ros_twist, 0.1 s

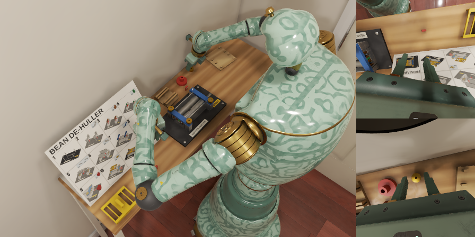R 550 -203 38, 27 0 -96, 0 -100 1, 40. L 369 272 136, 0 0 -100, 35 94 0, 40. Base. Camera -138 708 1286, 36 -42 -83, -76 -65 0

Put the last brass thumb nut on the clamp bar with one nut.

right_twist: {linear: {x: -0.011, y: 0.000, z: -0.060}, angular: {x: 0.03, y: 0.03, z: -0.04}}
right_gripper: {position: 0.040}
left_twist: {linear: {x: 0.000, y: 0.000, z: 0.000}, angular: {x: 0.00, y: 0.00, z: 0.00}}
left_gripper: {position: 0.040}
cmd_vel: {linear: {x: 0.000, y: 0.000}, angular: {z: 0.00}}
